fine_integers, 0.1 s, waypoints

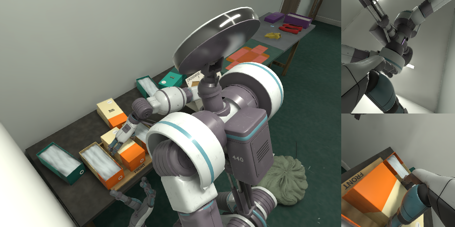R 544 105 101, 32 -1 -95, -1 100 -1, 116, tips 26 -2 155, 30 139 150, 5 130 154. L 215 306 305, 56 15 82, 60 61 -52, 119, tips 21 14 152, 30 -130 154, 6 -130 154. Base. Camera -184 508 1100, 49 -52 -70, -73 -69 0
54386,10513,10100,-205,28173,-119,11590,2601,-216,15529,3015,13854,14985,502,12975,15431,21516,30575,30506,-4095,4852,-8335,11900,2139,1365,15190,2993,-12973,15355,577,-13025,15445,0,0,0

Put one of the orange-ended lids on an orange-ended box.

57833,9237,14400,-204,28171,-114,11900,2301,-2116,14729,3016,14118,14694,600,13727,15001,21580,30576,30527,-4158,4868,-8368,11900,2133,1348,15195,2994,-12955,15362,577,-13005,15449,19,13,4
